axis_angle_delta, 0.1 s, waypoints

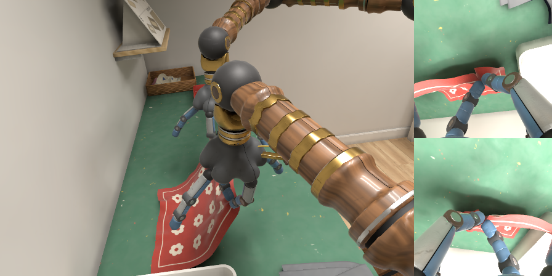R 684 -160 197, 6 13 -99, 41 90 14, 0, tips 0 -10 178, 141 0 160, -1 9 177, -140 0 160. L 678 78 196, 7 -13 -99, -46 88 -14, 0, tips 0 10 179, 139 0 161, 1 -8 177, -140 0 160. Base. Camera 718 533 644, 0 -85 -52, -99 7 -10

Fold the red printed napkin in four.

right position: 0.0 0.0 1.0; gripper: 0.0; thumb: 0.0 0.4 -0.2; index: 0.0 0.0 0.0; middle: 0.0 -1.0 -0.6; ring: 0.1 0.0 0.0
left position: 0.0 0.0 1.0; rotation: 0.00 -0.02 -1.00 0.4; thumb: 0.0 -0.5 -0.3; index: 0.1 0.0 -0.1; middle: 0.0 0.9 -0.6; ring: 0.1 0.0 0.0
base: 0.0 0.1 0.0
